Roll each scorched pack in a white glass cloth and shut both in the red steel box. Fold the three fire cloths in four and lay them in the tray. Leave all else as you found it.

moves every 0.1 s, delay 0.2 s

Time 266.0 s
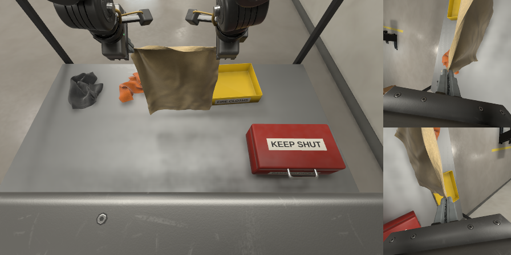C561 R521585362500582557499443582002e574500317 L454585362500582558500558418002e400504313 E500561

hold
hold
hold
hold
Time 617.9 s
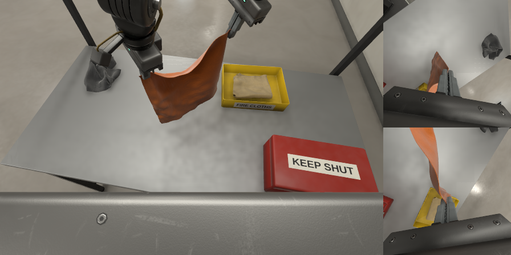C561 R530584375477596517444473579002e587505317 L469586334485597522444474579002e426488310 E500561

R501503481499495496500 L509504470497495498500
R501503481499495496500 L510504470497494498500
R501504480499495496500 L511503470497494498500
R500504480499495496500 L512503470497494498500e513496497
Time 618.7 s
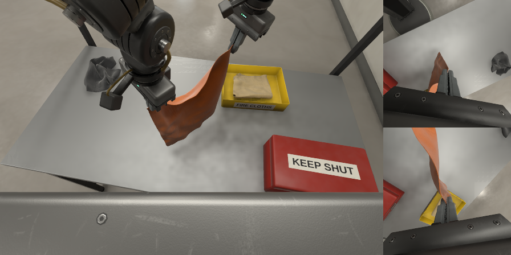C561 R530586359486598512431482570002e588501314 L476589309488598514432482571002e434486308 E500561

R499506485499496497500 L511501478498496499500
R499505489 L507501486499497499500
R499502494499499499500 L504500493
R500501498
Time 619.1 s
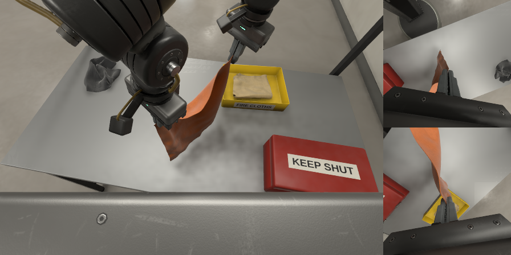C561 R530589352489599510427485567002e588500314 L481589300489599510427485567002e439486308 E500561

L500500500499500500500
hold
hold
hold
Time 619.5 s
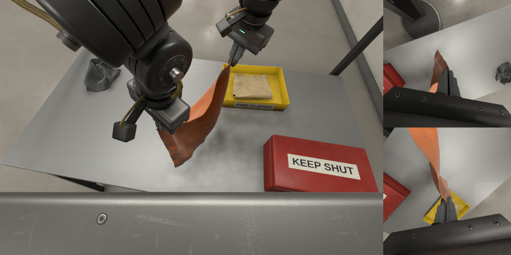C561 R530589351490599509427486566002e588501314 L482589298490599509427486566002e440486308 E500561

hold
hold
hold
hold
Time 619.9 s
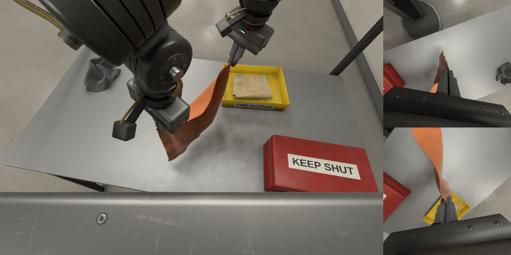C561 R530589351490599509427486567002e588501314 L482589298489599509427486566002e440486308 E500561

hold
hold
hold
hold
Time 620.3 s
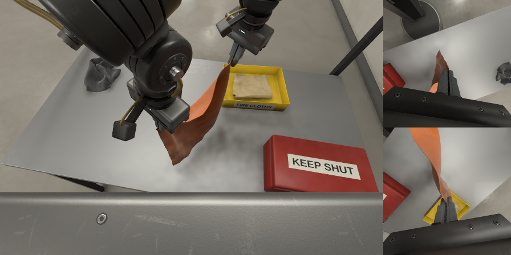C561 R530589351490599509427486567002e588501314 L482589298489599509427486566002e440486308 E500561

hold
hold
hold
hold
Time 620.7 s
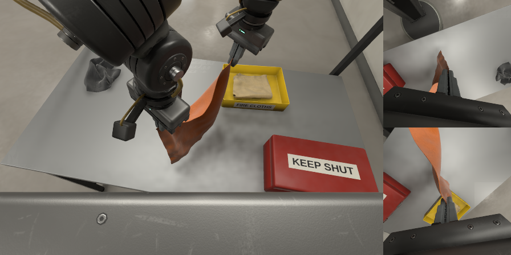C561 R530589351490599509427486567002e588501314 L482589298489599509427486566002e440486308 E500561

hold
hold
hold
hold
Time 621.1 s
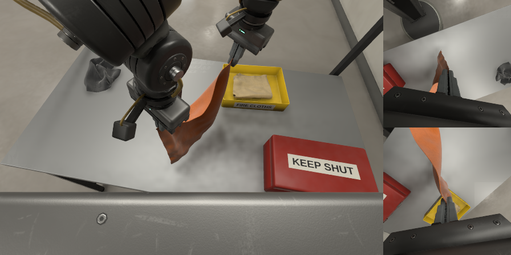C561 R530589351490599509427486567002e588501314 L482589298489599509427486566002e440486308 E500561

hold
hold
hold
hold
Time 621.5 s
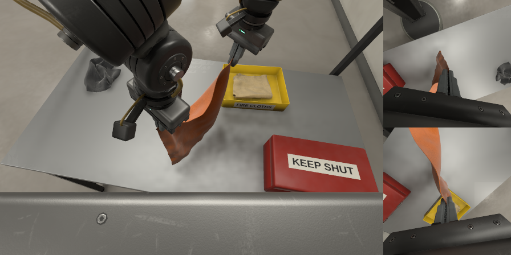C561 R530589351490599509427486567002e588501314 L482589298489599509427486566002e440486308 E500561

hold
hold
hold
hold
